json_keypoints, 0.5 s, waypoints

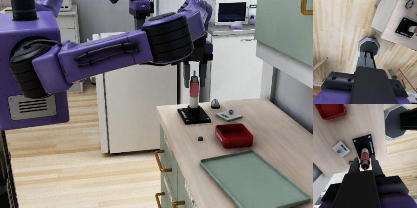R 508 -70 112, 0 0 -100, -98 20 0, 36. L 403 157 217, 0 0 -100, 0 -100 0, 5. Base. Camera 90 -1077 467, 26 89 -36, 96 -29 -2
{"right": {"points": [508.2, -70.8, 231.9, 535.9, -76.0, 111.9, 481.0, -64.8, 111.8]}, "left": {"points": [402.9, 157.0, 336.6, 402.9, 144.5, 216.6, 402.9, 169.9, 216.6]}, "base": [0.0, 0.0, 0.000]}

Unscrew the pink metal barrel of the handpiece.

{"right": {"points": [507.2, -70.1, 231.8, 511.8, -96.8, 111.9, 503.2, -43.6, 111.8]}, "left": {"points": [402.9, 157.0, 336.6, 402.9, 147.2, 216.6, 402.9, 167.2, 216.6]}, "base": [0.1, 0.0, 0.000]}
